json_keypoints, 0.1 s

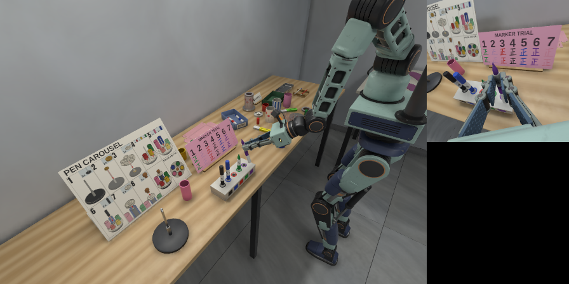R 381 419 912, 77 34 -53, 40 -92 -2, 13. Base. Camera -34 1035 1491, 57 -57 -60, -74 -66 -8
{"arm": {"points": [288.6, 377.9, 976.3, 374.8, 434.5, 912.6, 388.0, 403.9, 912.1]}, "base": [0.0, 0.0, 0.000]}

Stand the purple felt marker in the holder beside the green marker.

{"arm": {"points": [291.5, 379.2, 971.1, 380.3, 430.0, 907.6, 388.6, 411.3, 907.6]}}
